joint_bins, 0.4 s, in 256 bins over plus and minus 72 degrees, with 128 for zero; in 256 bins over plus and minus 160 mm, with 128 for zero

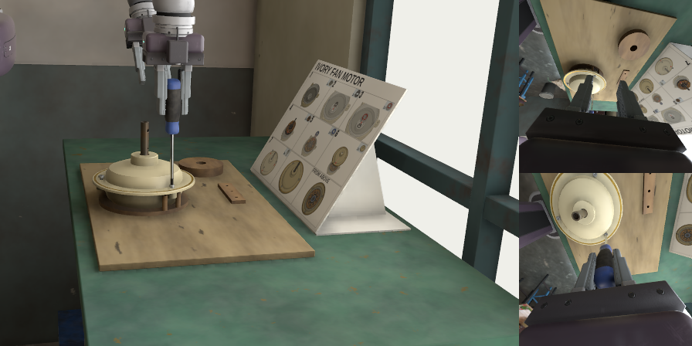R joints -20 20 36 96 0 27 109, 403 -64 1022, 0 0 -100, 100 1 0, 27. L joints 23 4 73 65 35 50 -139, 418 233 1029, 8 -44 -89, 100 0 9, 42. Torso joints 838. Base. Camera 199 -1208 1238, 29 92 -27, 96 -29 6

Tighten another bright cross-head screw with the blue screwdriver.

128 129 127 128 129 128 194 0 128 128 128 128 128 128 128 114 128 128 128 128
